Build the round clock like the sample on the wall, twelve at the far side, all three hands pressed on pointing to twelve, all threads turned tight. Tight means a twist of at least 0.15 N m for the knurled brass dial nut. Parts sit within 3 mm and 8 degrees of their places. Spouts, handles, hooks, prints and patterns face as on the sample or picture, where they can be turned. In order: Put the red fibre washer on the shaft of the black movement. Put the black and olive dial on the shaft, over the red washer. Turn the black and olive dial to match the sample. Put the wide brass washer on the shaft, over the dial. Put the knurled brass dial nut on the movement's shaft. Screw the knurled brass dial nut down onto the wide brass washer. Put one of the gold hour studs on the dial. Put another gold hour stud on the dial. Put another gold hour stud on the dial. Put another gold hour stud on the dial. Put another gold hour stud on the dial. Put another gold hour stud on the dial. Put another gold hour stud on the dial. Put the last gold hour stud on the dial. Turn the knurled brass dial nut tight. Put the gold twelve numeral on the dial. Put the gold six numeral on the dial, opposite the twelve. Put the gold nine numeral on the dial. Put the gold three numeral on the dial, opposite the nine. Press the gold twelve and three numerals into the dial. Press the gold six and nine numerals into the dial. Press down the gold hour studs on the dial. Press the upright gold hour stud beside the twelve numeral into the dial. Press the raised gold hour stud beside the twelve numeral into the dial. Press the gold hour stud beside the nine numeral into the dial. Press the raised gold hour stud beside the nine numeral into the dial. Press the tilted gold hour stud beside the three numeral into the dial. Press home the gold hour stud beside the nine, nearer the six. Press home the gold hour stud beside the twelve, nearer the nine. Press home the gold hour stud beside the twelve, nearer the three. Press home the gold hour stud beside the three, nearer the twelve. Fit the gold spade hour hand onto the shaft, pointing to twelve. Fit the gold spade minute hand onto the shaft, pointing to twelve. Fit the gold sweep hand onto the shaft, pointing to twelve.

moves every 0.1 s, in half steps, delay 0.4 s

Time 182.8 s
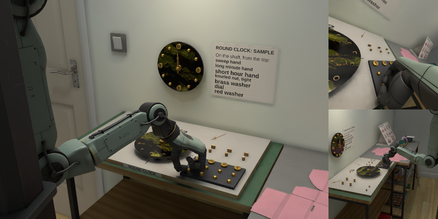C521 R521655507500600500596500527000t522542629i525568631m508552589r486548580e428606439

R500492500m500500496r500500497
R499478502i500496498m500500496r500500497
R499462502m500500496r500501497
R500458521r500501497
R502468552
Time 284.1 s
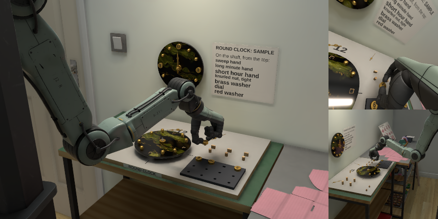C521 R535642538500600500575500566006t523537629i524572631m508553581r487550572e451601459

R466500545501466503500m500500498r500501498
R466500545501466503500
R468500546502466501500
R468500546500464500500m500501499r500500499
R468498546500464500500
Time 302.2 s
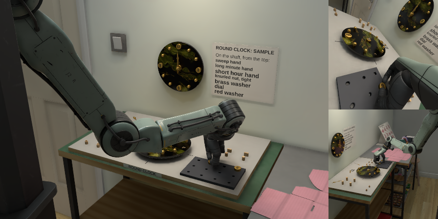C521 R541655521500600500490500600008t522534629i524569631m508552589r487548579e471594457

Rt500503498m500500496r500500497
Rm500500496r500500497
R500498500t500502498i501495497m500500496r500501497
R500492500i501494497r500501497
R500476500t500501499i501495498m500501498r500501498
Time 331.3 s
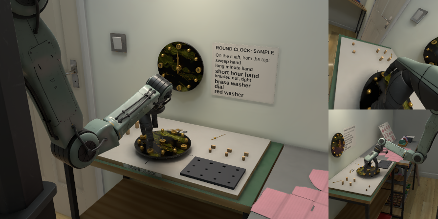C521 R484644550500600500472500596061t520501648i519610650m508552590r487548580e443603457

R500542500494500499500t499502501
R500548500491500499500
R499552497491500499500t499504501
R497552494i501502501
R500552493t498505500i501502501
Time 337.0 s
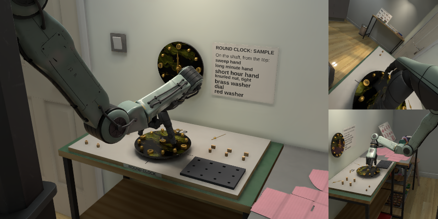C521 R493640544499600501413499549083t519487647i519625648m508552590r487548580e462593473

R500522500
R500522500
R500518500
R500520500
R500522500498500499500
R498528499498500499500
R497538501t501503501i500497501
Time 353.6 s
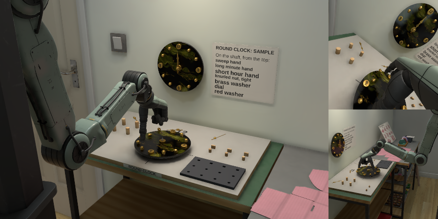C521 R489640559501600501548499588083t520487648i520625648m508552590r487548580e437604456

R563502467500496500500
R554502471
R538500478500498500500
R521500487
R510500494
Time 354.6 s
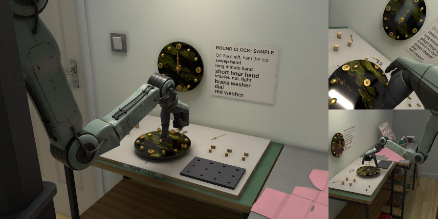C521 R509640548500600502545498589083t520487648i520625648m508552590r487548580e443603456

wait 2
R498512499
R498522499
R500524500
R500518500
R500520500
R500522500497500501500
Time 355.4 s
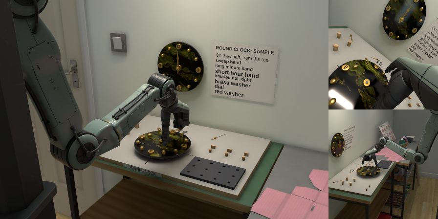C521 R508642548501600501545499589083t520487648i520625648m508552590r487548580e443603456

R498530499
R498538499
R496546500496500502500t500504501i500498501
R493552500
R498552499t502508503
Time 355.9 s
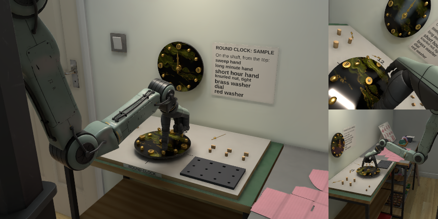C521 R509645548500600501545499589085t520485647i520626648m508552590r487548580e443603456

R504550498t503511504i501495502
R506548497t503513505i501495502
R509548493t503515505i501495502
R506548490t503516505
R501548487t502517506
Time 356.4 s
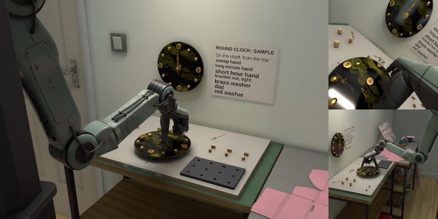C521 R508646549501600501545498589092t517479645i519628647m508552590r487548580e443603457

R494548490494502503500t501517506i499494502
R490546494t500517506
R489548498497500501500
R493548500500500500500t502517505
R497546501500500500500t503518505i502492503
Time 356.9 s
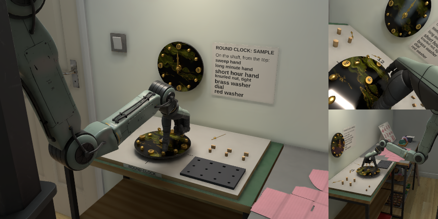C521 R509646548501600502545498590087t521483646i521627648m508552590r487548580e443603456

R502546501502500501500t503518505
R502548497
R498546492499500502500t504520505i503494502
R498536492
R497526494t503520504
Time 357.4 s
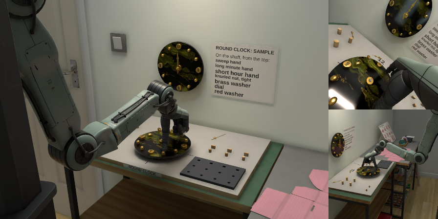C521 R509646549501600502545498589086t518483646i518624648m508552590r487548580e443603456

R498514496
R497504498t502518504
R498496499t500505502i500491503
R499486497t498489498
R499474497t498486497i499500500
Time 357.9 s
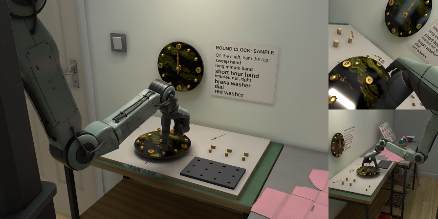C521 R509645548500600501545499589083t520488648i520627648m508552590r487548580e443603456

R500470500t499489497i499505498
R499482502i499506498
hold
R500500500
Ri500503499
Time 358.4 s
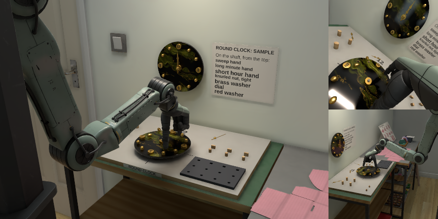C521 R508641548501600501545498589076t520491649i520619650m508552590r487548580e443603456

hold
hold
hold
hold
hold
R498500499500492500500
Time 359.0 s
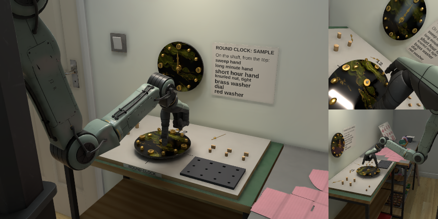C521 R508640548501600501545499589082t520487647i520625649m508552590r487548580e443603456

R494500499500484500500
R492500498500476500500
R490502497500470500500
R489502496500466500500
R488500497500464500500
R489500496500464500500
R489500496499464502500
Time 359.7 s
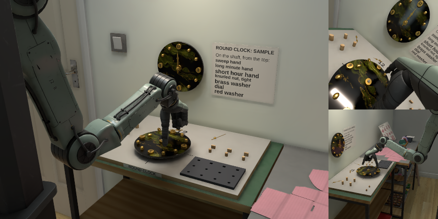C521 R507640548501600501529499596082t520487647i520625649m508552590r487548580e444603456

R488500497499464502500
R488500497500464500500
R487502495500466500500
R489500496499466502500
R488500497499464502500
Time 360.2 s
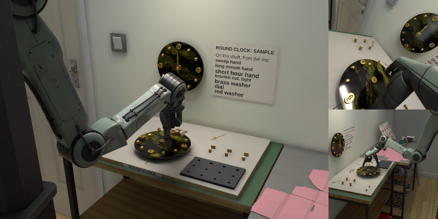C521 R503640547500600501494499600082t520487647i520625649m508552590r487548580e449602459

R488498497500464500500
R489500496500464500500
R489500496499464502500
R488500497499466502500
R488500497499466502500
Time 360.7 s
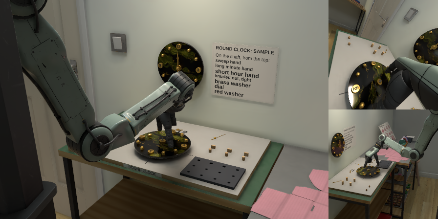C521 R500640546500600501464499593082t520487647i520625649m508552590r487548580e454599462

R488500497500464500500
R488500497500464500500
R487500495499464502500
R487500495499466502500
R490500497500470500500
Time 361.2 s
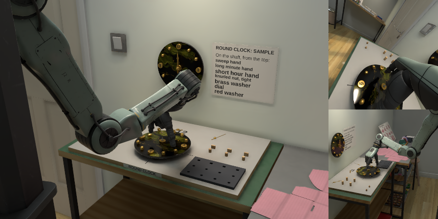C521 R496640545499600501432499574082t520487647i520625649m508552590r487548580e459596467

R492500498500474500500
R494500499500482500500
R496500500498490499500
hold
R500498500499498502500
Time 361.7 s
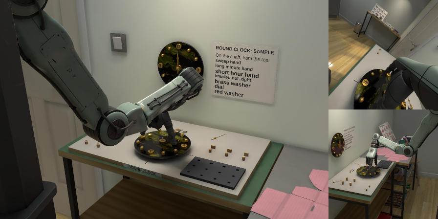C521 R494640544499600501415498552082t520487647i520625649m508552590r487548580e462593472

R500500500
hold
hold
hold
hold
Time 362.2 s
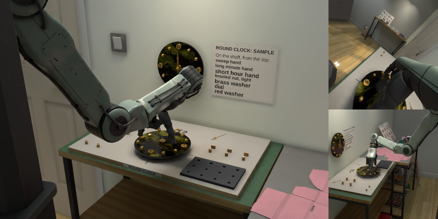C521 R493640543499600500411498545082t520487647i520625649m508552590r487548580e463593474

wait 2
R500510500
R498520499
R498522499
R500518500
R500520500501500498500
R500522500
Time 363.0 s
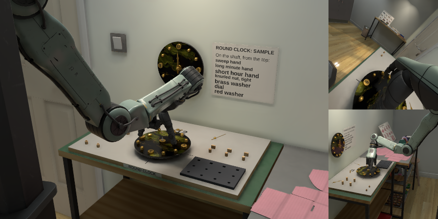C521 R493641543498600500411498545082t520487647i520625649m508552590r487548580e463593474

R498526499499500497500
R498536499
R498542496t500502501
R495546493497502498500i501495502
R493546496t502506502
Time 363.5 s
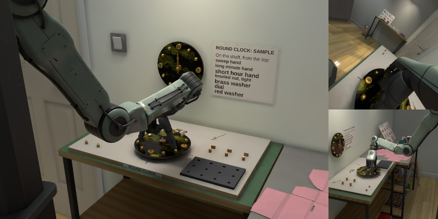C521 R493645544500600501411499545084t520486647i520626648m508552590r487548580e462593474

R492544502t504507502i504492503
R495542504i506491504
R500530500t508509504
R503526495t506506503i506499502
R502524492497500498500
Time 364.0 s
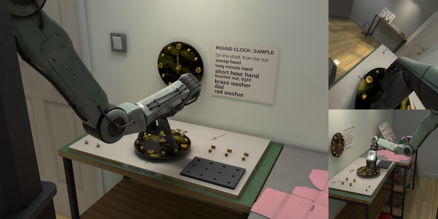C521 R493647544502600501411501546089t516482645i516626647m508552590r487548580e461593473

R500526488
R497526485t506504502
R493528484496498502500
R489528484497498505500t508502501
R487528490498500508500i505494503
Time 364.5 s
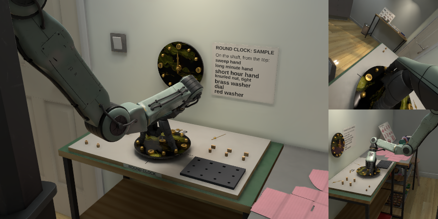C521 R494648545501600502411500546082t517488648i519626648m508552590r487548580e463593474

R490528494t510502501
R492528493t512504502
R496526491498498503500
R497516489t512505502i505497501
R497504489t512505502i505497501
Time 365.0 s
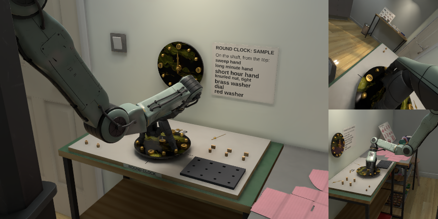C521 R493648545500600502411499546083t515486647i519624649m508552590r487548580e462593474

R496494491i505498501
R495484493t511503501
R497478494499502502500i499502500
R499478495t509499500i496503499
R499474497t502496499i496502499
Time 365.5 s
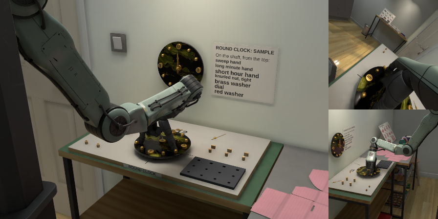C521 R493647544500600501411499545079t519489648i524622650m508552590r487548580e462593474

R500472500t493496499i497501499
R501482503t491497499
R500494500
hold
hold
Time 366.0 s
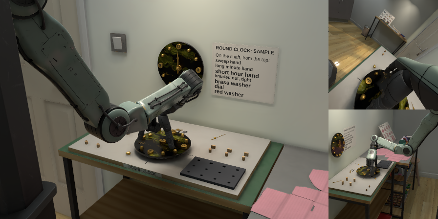C521 R493641543499600501411499545080t529489648i521624649m508552590r487548580e462593473

Rt499500500
hold
hold
R502500501500508500500
R505500503500516500500
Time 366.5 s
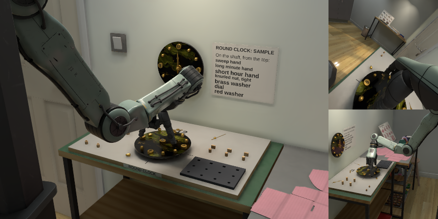C521 R493640543499600501411499545080t520487648i520620650m508552590r487548580e463593473

R508500502500526500500
R511500502500532500500
R512500503500534500500
R512500503500536500500
R512502503500536500500
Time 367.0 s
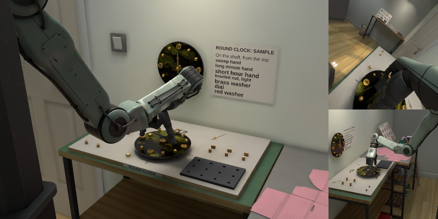C521 R494640544499600501415499553080t520487648i520620650m508552590r487548580e462594472

R511500504501536498500
R510500503501536498500
R511500502500536500500
R512500503500536500500
R514500504501536498500
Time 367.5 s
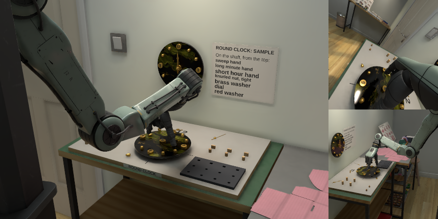C521 R497640545499600500437499578080t520487648i520620650m508552590r487548580e458597466

R511502504501536498500
R510500503500536500500
R510500503500536500500
R511500504501536498500
R512500503501536498500
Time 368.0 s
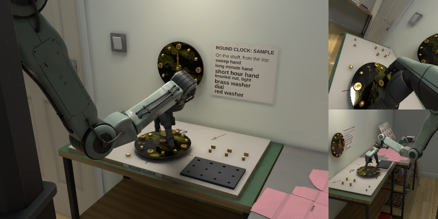C521 R501640546500600501468499595080t520487648i520620650m508552590r487548580e452600461

R512500503501536498500
R512500503500536500500
R511500504500536500500
R511500504501536498500
R512500503501536498500
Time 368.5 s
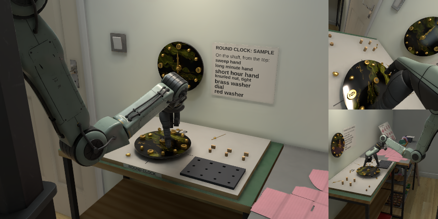C521 R504640547500600501503499600080t520487648i520620650m508552590r487548580e447602457

R510500503500532500500
R508500502500526500500
R506500501501518498500
R503500502501510498500
R502500501498504499500
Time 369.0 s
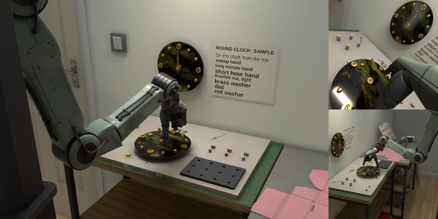C521 R507640547500600501536499593080t520487648i520620650m508552590r487548580e443603456

hold
R500500500500500500500
hold
R500502500
R500512500
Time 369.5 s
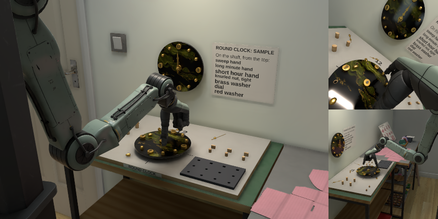C521 R508640548501600501547499588080t520487648i520620650m508552590r487548580e443603456

R500522500
R500522500
R500520500
R498520499
R500522500
R500524500497500501500
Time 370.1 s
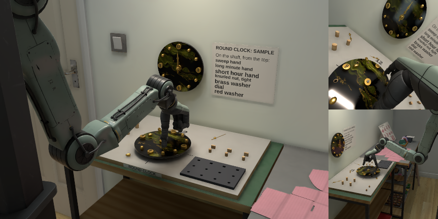C521 R508643548501600501547499588080t520487648i520620650m508552590r487548580e442603455

R499532497i499507498
R496538500499500502500i499509497
R493544500500500500500t501503501i500511496
R497542501i501513496
R501540498t503505502i501515495
